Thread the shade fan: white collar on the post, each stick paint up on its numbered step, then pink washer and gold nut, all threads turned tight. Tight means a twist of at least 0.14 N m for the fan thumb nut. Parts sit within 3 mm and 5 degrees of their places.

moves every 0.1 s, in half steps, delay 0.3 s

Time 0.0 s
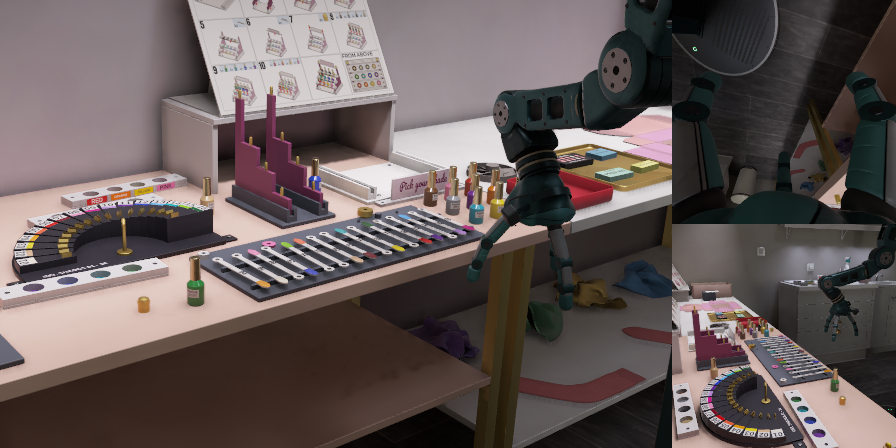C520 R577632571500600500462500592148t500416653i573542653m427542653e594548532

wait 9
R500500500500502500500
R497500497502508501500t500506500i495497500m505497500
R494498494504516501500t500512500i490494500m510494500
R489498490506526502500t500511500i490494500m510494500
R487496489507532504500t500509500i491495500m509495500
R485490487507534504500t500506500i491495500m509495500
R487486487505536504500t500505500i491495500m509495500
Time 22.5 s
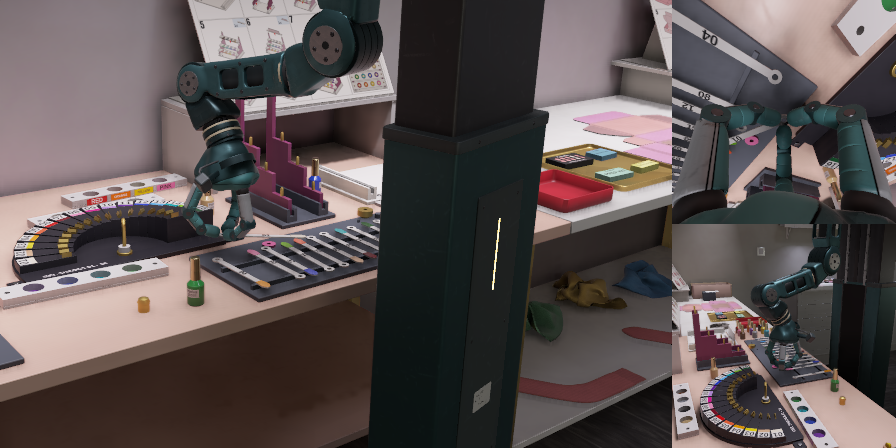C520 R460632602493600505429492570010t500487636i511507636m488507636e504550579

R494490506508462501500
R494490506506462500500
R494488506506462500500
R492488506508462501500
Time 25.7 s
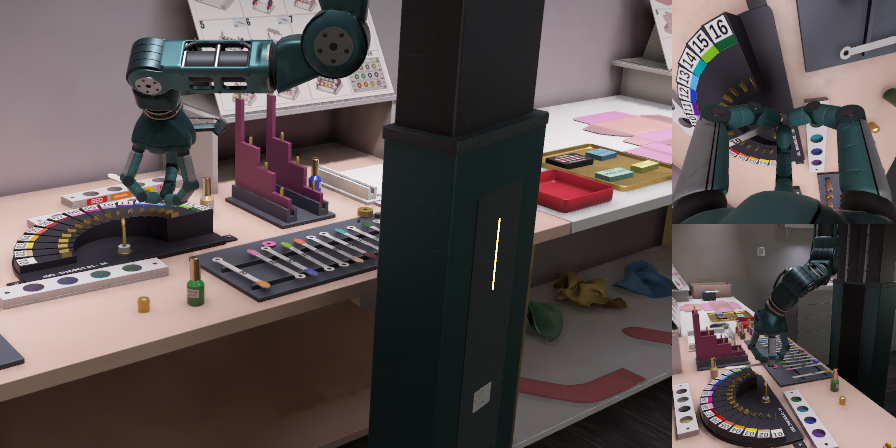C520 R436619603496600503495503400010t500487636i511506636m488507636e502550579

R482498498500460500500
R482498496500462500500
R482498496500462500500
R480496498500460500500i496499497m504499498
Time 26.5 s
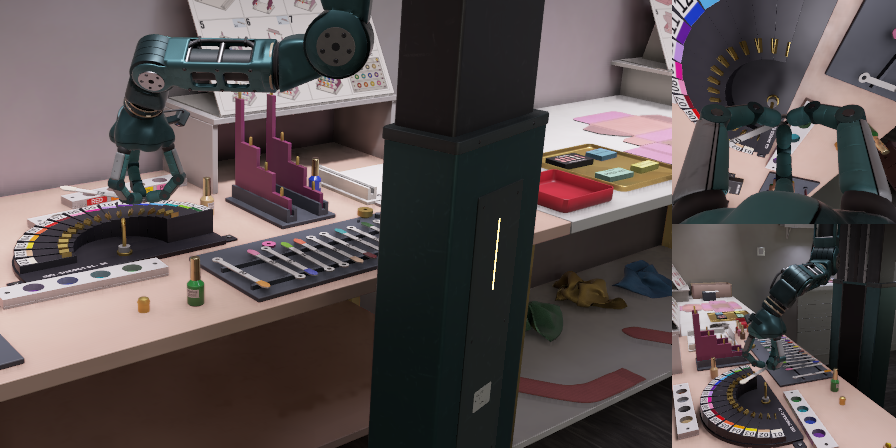C520 R428618602498600501550502414010t500487636i511506636m488507636e503550579

R482506498500462500500i496499497
R482510496501462498500i496499497
R484510497501468498500i496499498
R490508499500478500500i496499498
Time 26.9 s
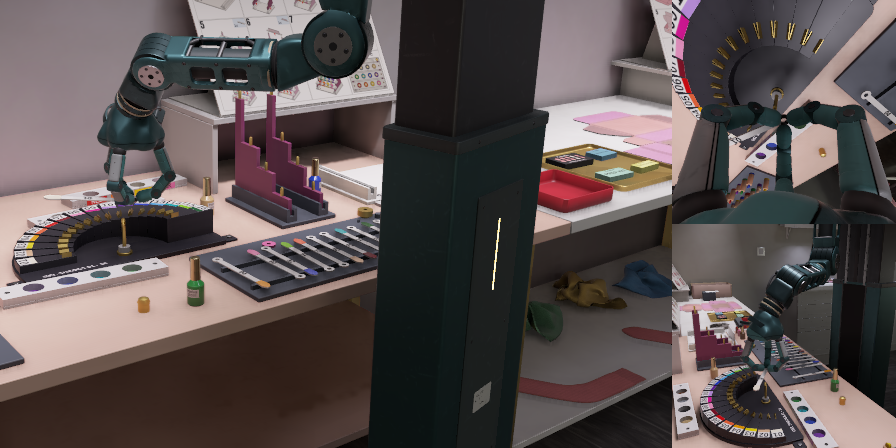C520 R425619601498600500573501432010t500487636i511507636m488507636e502550579

R496504501i496499498
Ri496499497m504498497
R500500500500500500500i496499497
Ri496499497
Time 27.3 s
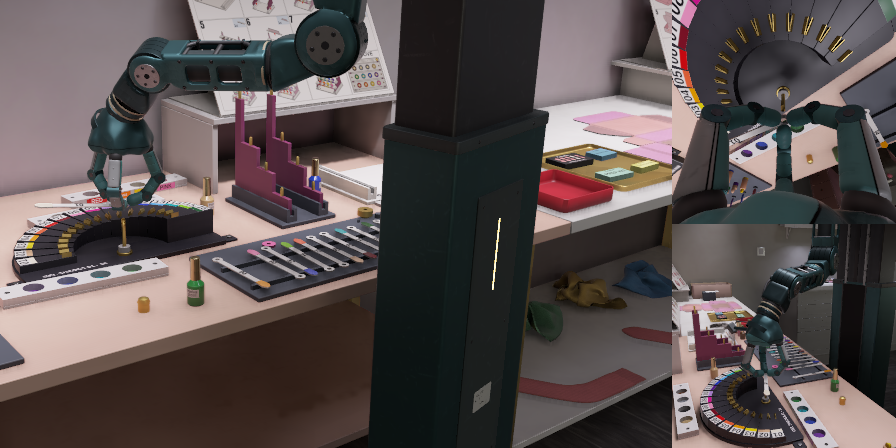C520 R421621601499600500587501451010t500487636i511506636m488507636e500550579

Ri496499498
Ri496499498
Ri496499498m505498497
Ri496499498m505498497
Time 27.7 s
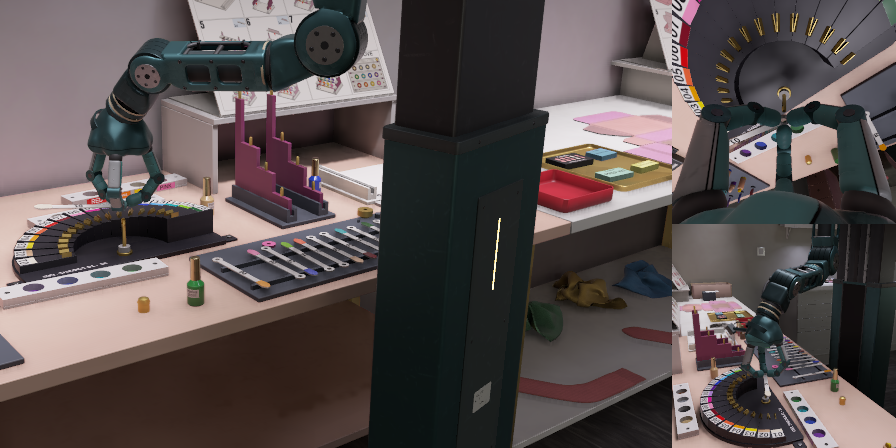C520 R421621601499600500587501451010t500487636i511506636m488507636e500550579

Ri496499498m505498497
Ri496499498m505498497
Ri496499498m505498497
Rt500502499i496499497m505498497
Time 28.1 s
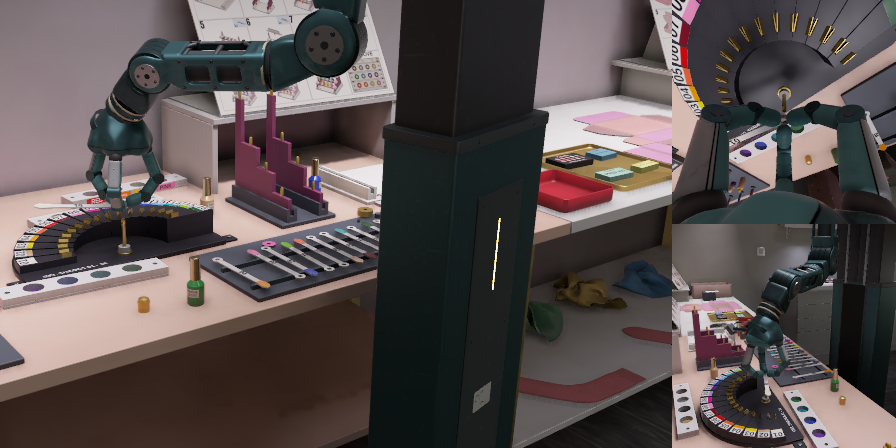C520 R421621601499600500587501451010t500487636i511506636m488507636e500550579

Ri496499497m505498497
Ri496499498m505498497
Ri496500498m505498497
R500500500501498498500i496500498m505498497
R501506498502494494500i496500498m505498497
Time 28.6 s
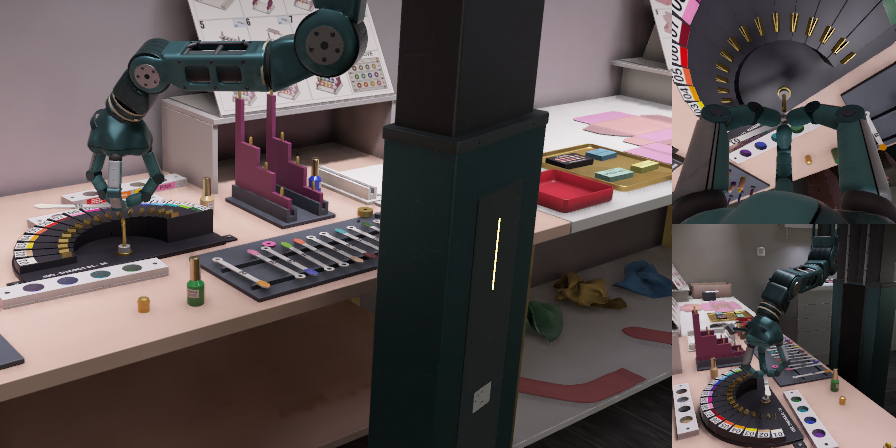C520 R421621601499600500587501451010t500487636i511506636m488507636e500550579

R499514497505488491500i496500498m505498497
R499516497507486490500i496500498m505498497
R498516499507486490500i496500498m505498497
R500516500504492493500i496500498m505498497
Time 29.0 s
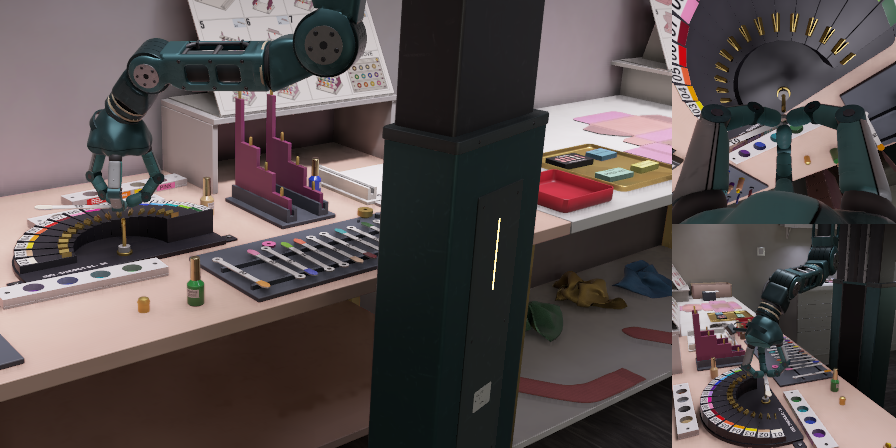C520 R421621601501600501588499452010t500487636i511506636m488507636e500550580

R500516500i496500498
R500514500i496500497
R500516500i496500497
R500526500i496500497
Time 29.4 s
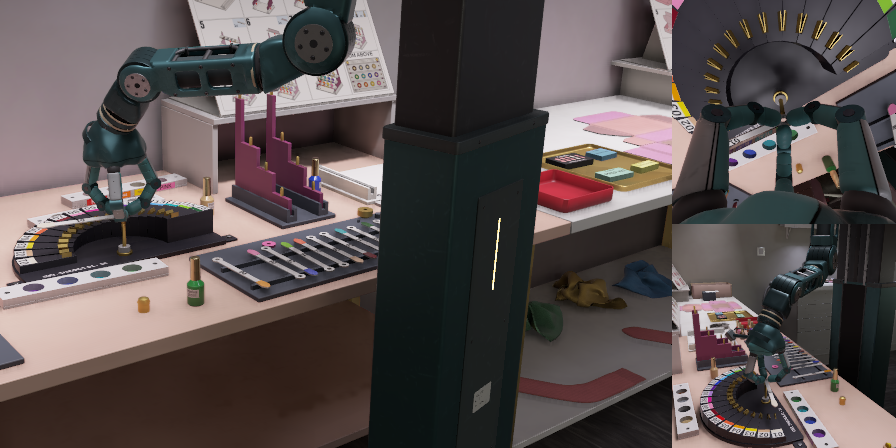C520 R421625601508600506592495460010t500487636i511506636m488507636e496549580

R502538501i496500498m505498496
R500542500i496500498m505498496
R501540498i496500498m505498496
R501526498i496500498m505498497
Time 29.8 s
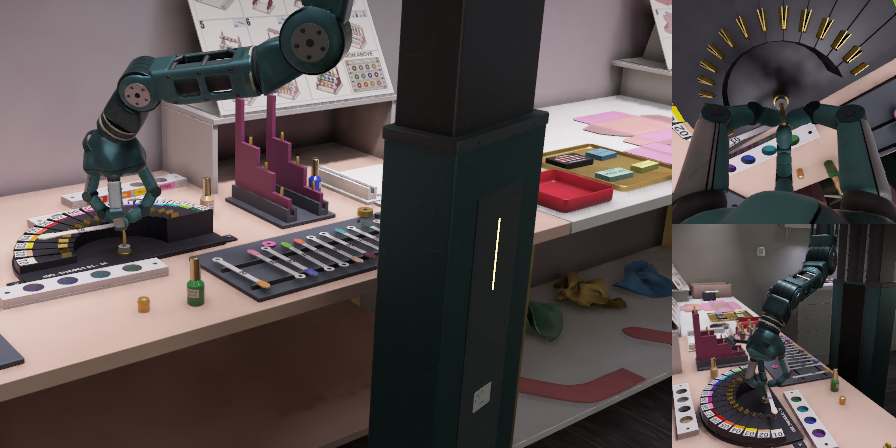C520 R421630601508600505592495460010t500487636i511506636m488507636e494549580

R500512500i497500499m504498498
R500504500t500501500i499500500m501500500
Rt500499500i501500500m499500500
Rt500498500i501501500m499501500
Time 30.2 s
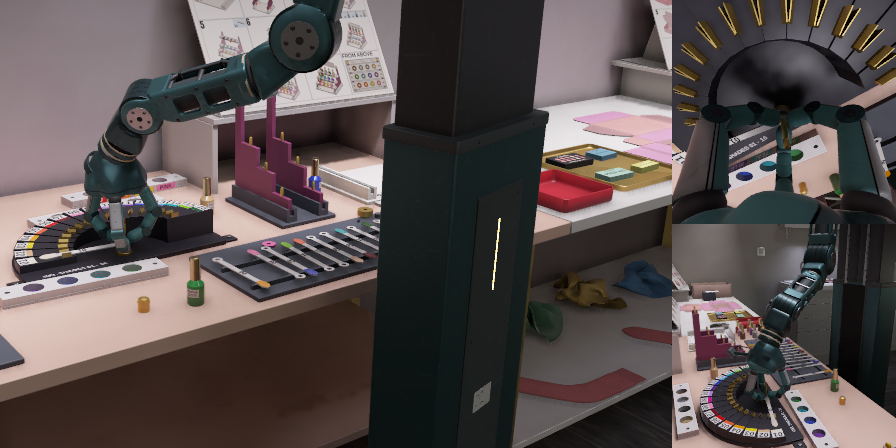C520 R421636601508600506592495460010t500487636i511507636m488507636e491549581

Rt500497500i502501500m498501500
Rt500497500i503502500m497502500
Rt500497500
R500500500i502501500
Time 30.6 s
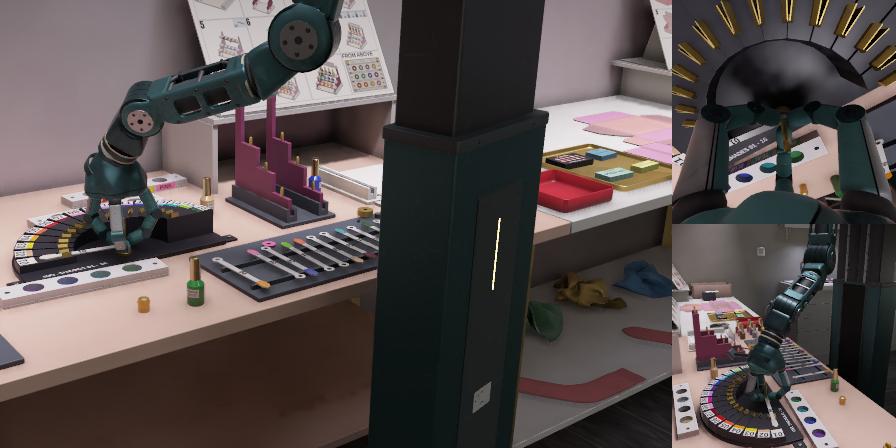C520 R421637601508600505591495460011t500486636i512507636m488507636e491549581

Ri502501500
Rt500499500
hold
hold
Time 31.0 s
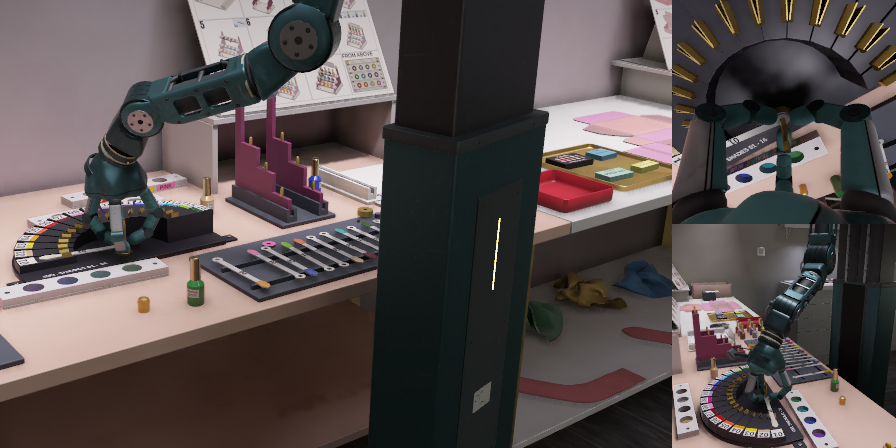C520 R421637601508600505591495460019t500482636i515509636m485509636e491549581

R500480500
R500458500
R502438501
R504432501500502500500
R516442503499514502500
R530462503499528502500t500500501i500500501
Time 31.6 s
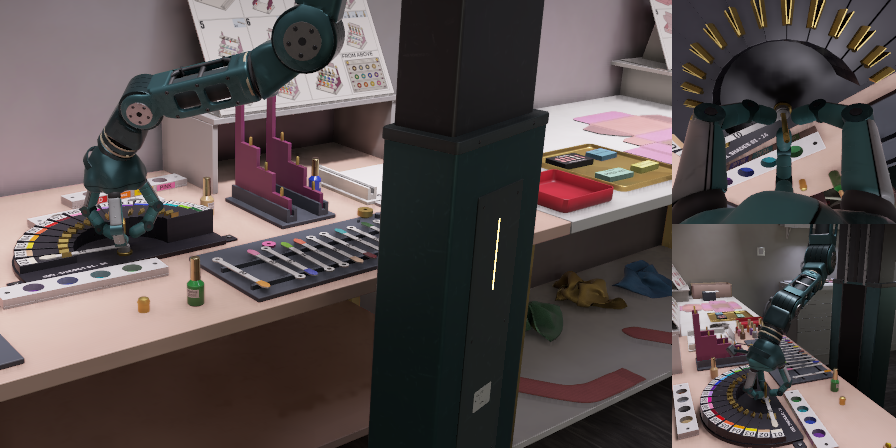C520 R421631601507600505592495460020t500482636i516509636m485509636e495549580

R541482505501536503500
R540494507501538504500
R542502507501538504500
R541504509501538503500
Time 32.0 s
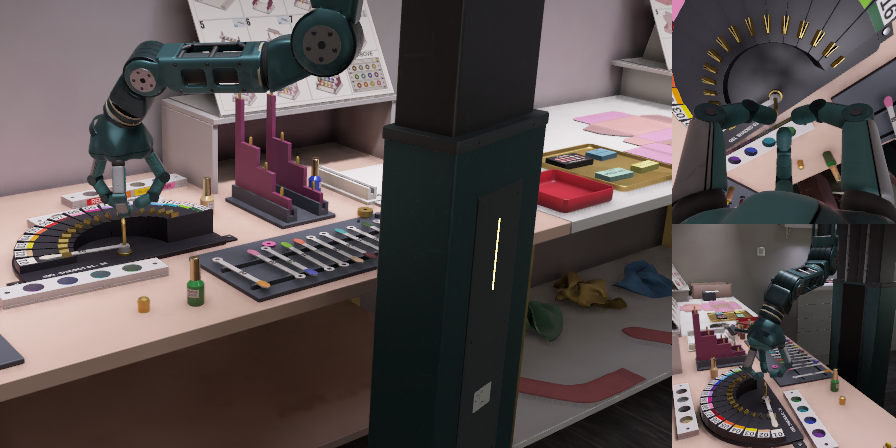C520 R425621601507600504587496451020t500482636i516509636m485509636e500550579

R539506510501540503500
R539506510499540502500
R539508510499538502500
R539508510501538503500
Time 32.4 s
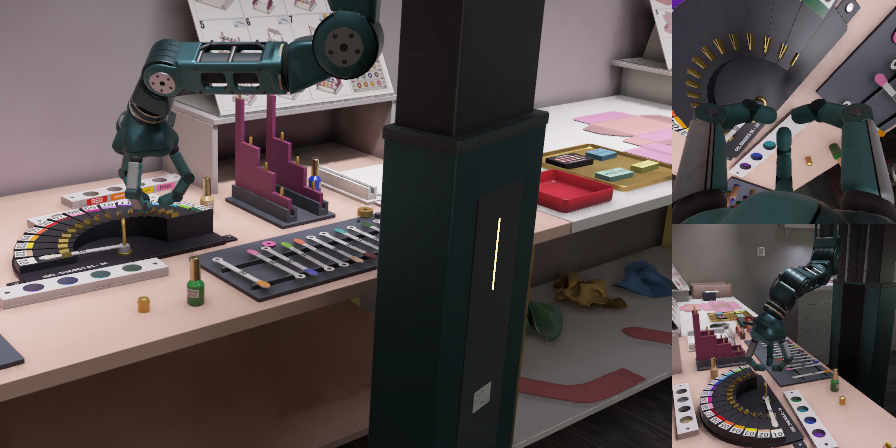C520 R434621603505600503568499427020t500482637i516509637m485509636e508550578

R536508512501540503500
R537508510499540502500
R539508510500538500500
R539506510500538500500
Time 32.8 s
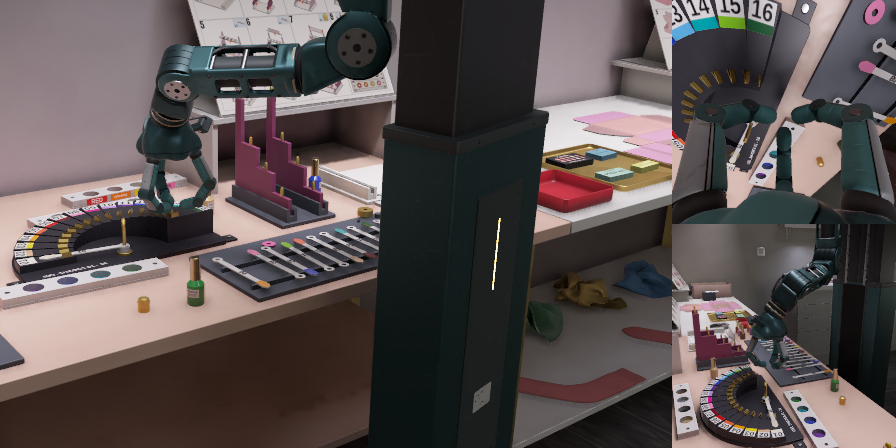C520 R442622605503600502545501411020t500482637i516509637m485509636e512550577

R539508510500538500500
R539508510499540502500
R539508510501540503500
R537506510502538501500
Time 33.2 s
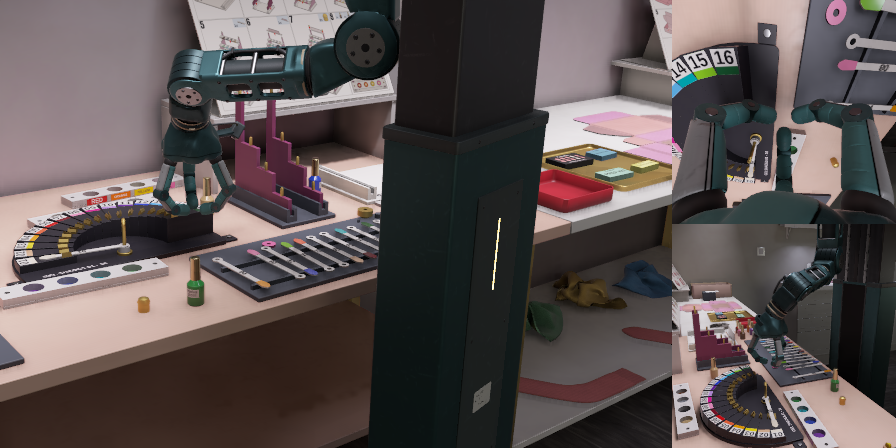C520 R450624607502600501518501402020t500482637i516509637m485509636e515549576

R537508510500538500500
R539508510498540499500
R539508510500540500500
R538508512500538500500
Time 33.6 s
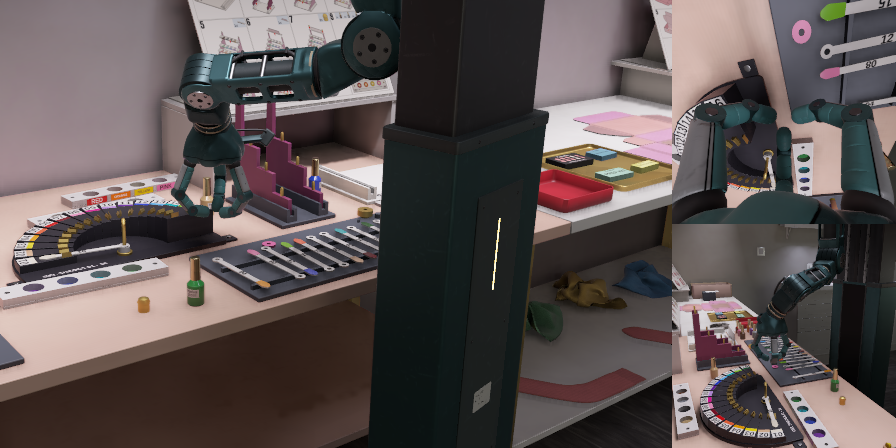C520 R457625609501600501493501400020t500482637i516509637m485509636e517549576

R538508512500538500500
R539506510500538500500
R537506510500538500500
R537508510500540500500
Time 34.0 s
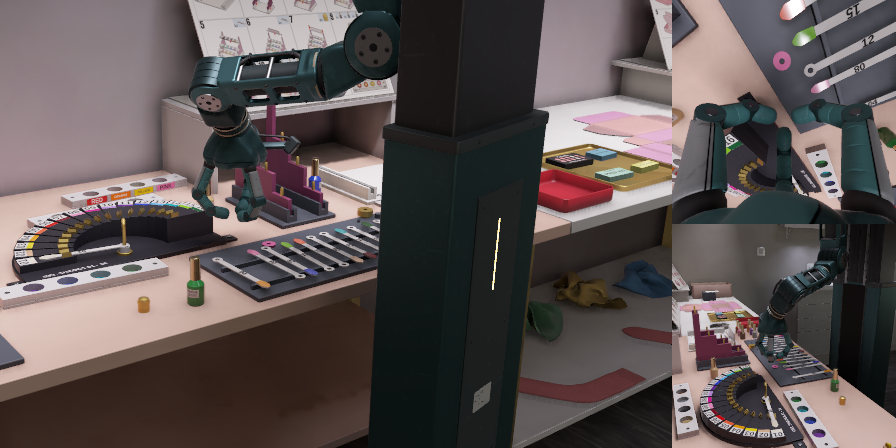C520 R466627612501600500462500408020t500482637i516509637m485509636e518549574

R537508510498540499500
R539508510498538499500
R538508512500538500500
R539508510500540500500
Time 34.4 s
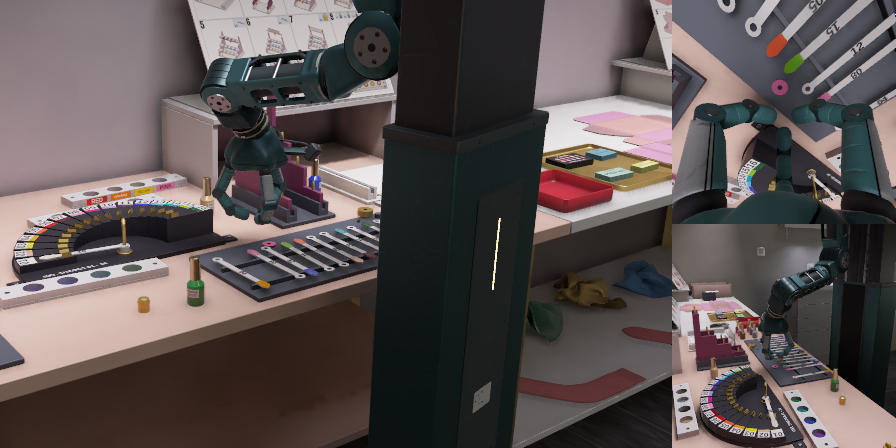C520 R474629614500600500437500422020t500482637i516509637m485509636e518549572

R538506512500540500500
R538506512498538499500
R536508512498538499500
R537508510498538499500
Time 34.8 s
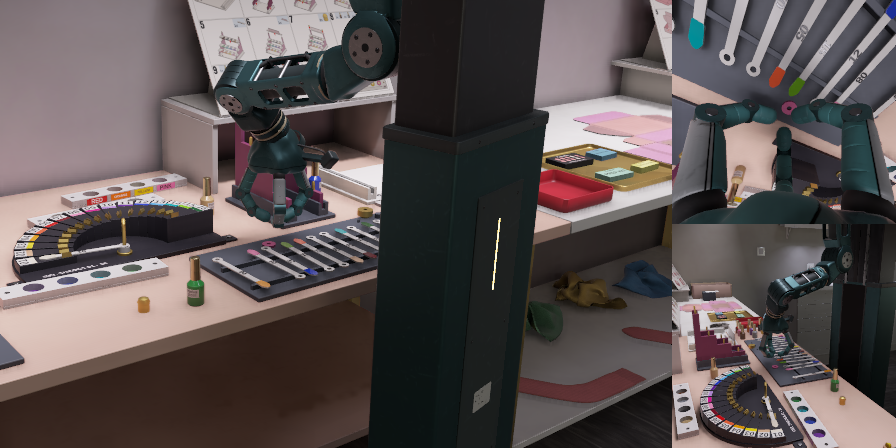C520 R482630616499600499417499444020t500482637i516509637m485509636e517549570

R537506510499538497500
R535506509499536497500
R527506509500528500500
R517504506500518500500
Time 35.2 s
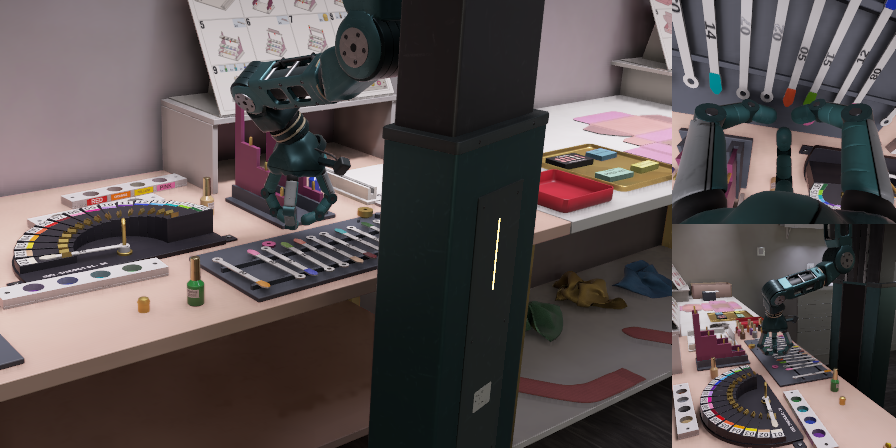C520 R489632618499600497406498465020t500482637i516509637m485509636e515549569

R508500502
R502500501501502498500
hold
R500500500500500500500
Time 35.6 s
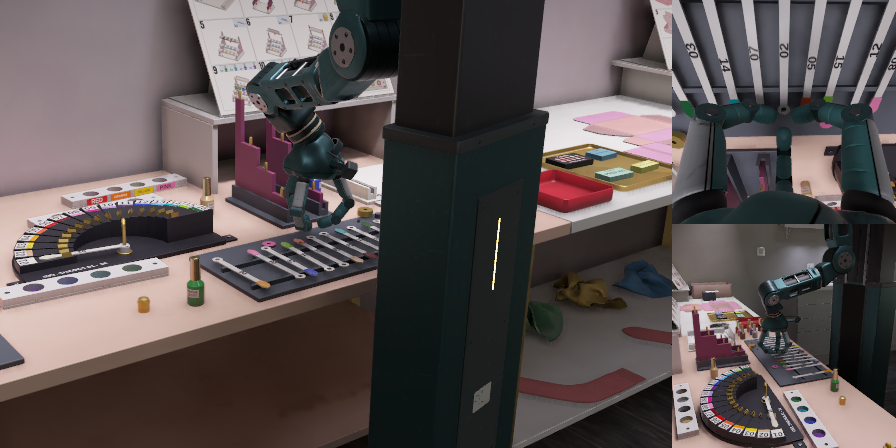C520 R495633619499600497401498485020t500482637i516509637m485509636e513549569

hold
hold
hold
R498510499
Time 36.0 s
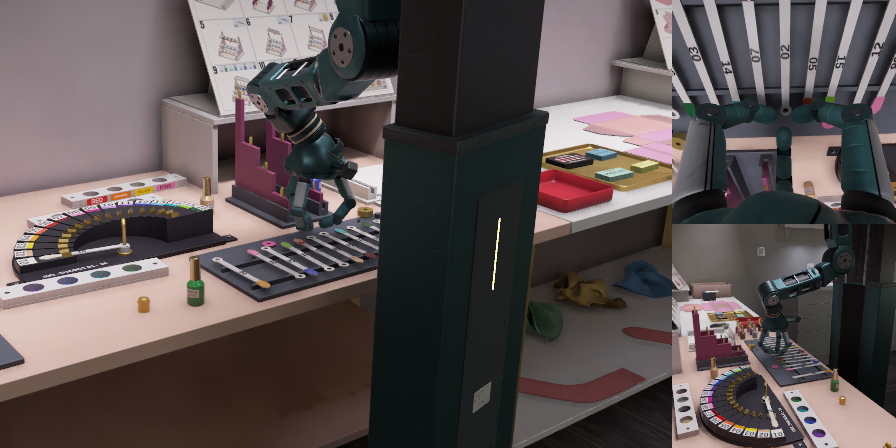C520 R495633620499600497401499486020t500482637i516509637m485509636e513549569

R496522499500498500500
R496524499
R498518499
R500510500
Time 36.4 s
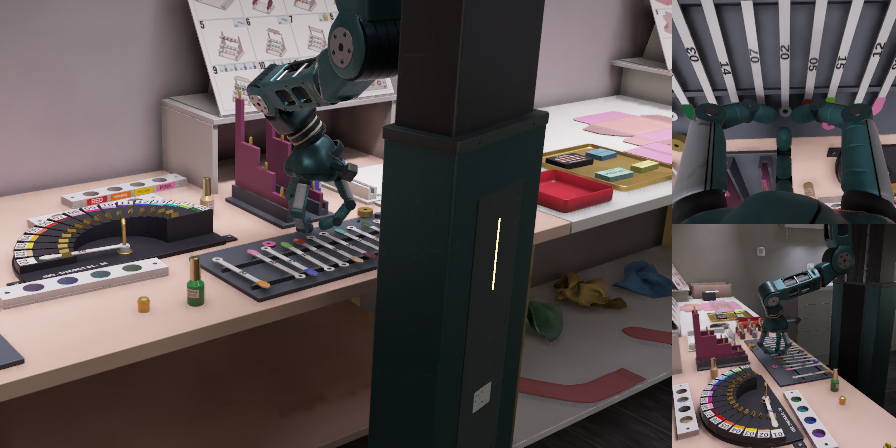C520 R495635619499600497401499486020t500482637i516509637m485509636e512549570

R500506500
hold
hold
Rt500503500i497498500m502499500
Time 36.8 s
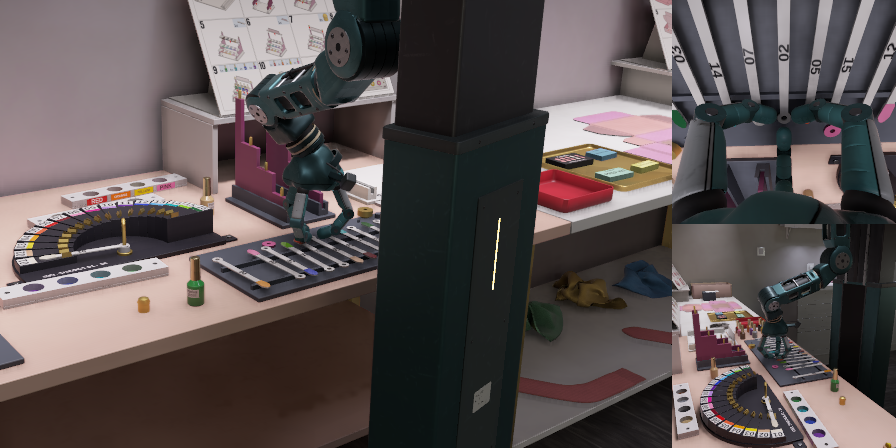C520 R494638619499600497401499485020t500482637i516509637m485509636e512549571

Rt500505500i495497500m504498500
R500502500t500505500
Rt500500499i499499499m501500500
Rt500502498i496498497m503498498
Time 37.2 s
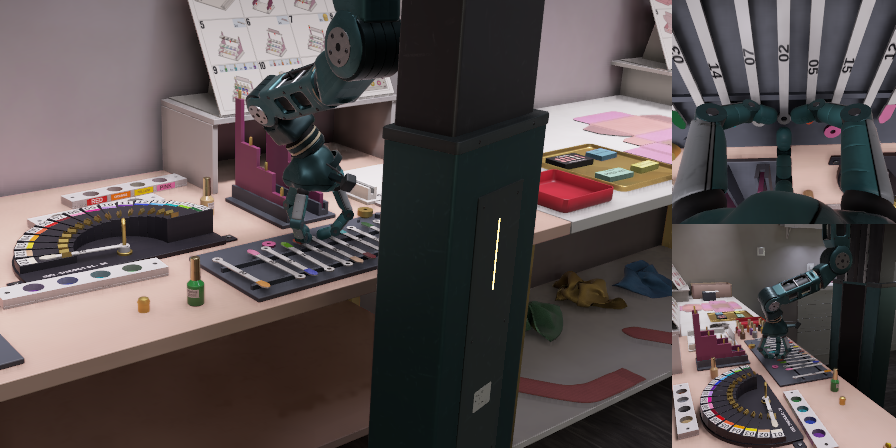C520 R494638619499600497401499485015t500484637i514508637m486508636e512549571

Rt500503497i495497496m504498497
Rt500504498
hold
Rt500502499i497498498m502499499
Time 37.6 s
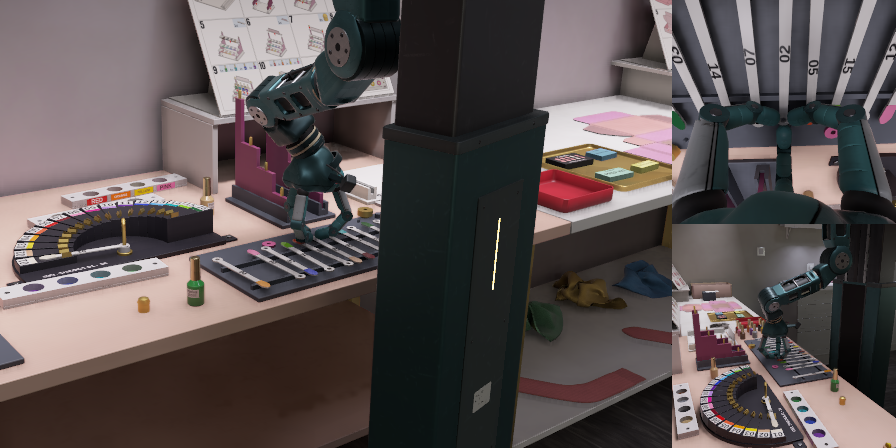C520 R494638619499600497401499485011t500486636i512507636m488507636e512549571

hold
hold
R500494500
R500488500
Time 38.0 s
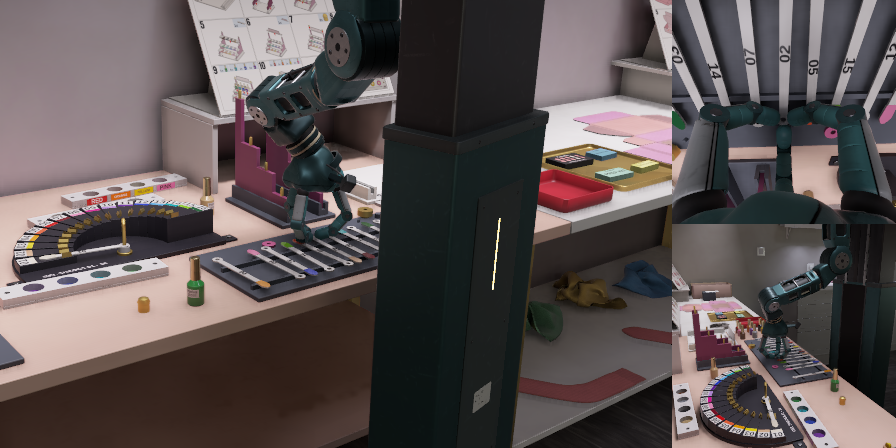C520 R494638619499600497401499485011t500486636i512507636m488507636e512549571

R494480498500504500500
R487474494501510503500
R475478488501522504500
R464484482501532504500
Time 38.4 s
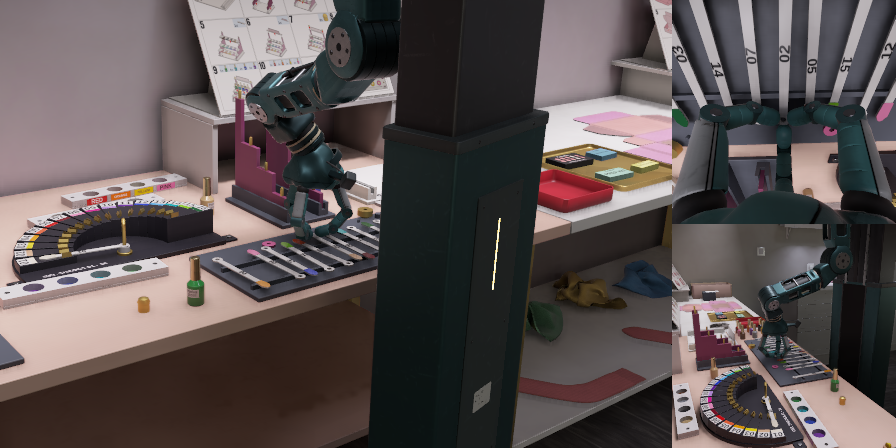C520 R494636619499600497401499486011t500486636i512507636m488507636e512549570

R456488481502538507500
R454488479502540507500
R452488478499540508500t500503498m503498498
R454490479499538508500i496498498
